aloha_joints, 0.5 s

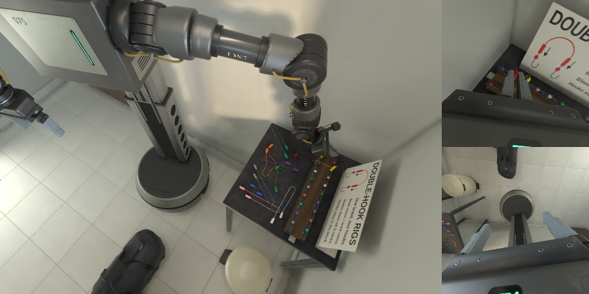R joints 114 4 -92 136 -72 17 -135, 313 -47 1188, 0 0 -100, 0 -100 0, 110. L joints -45 87 -52 78 4 -41 3, 10 880 897, -5 77 -63, 100 5 0, 8. Torso joints 889. Base. Camera 524 557 1689, -47 -15 -87, -25 97 -3
[-0.784, 1.510, -0.899, 1.356, 0.074, -0.717, 0.047, 0.07, 1.997, 0.071, -1.600, 2.378, -1.256, 0.291, -2.364, 1.00, 0.889, 0.000, 0.000, 0.000]

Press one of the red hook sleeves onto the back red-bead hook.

[-0.717, 1.338, -0.940, 1.135, 0.343, -0.712, -0.272, 0.05, 1.997, 0.071, -1.601, 2.377, -1.257, 0.291, -2.366, 1.00, 0.889, 0.000, 0.000, 0.000]
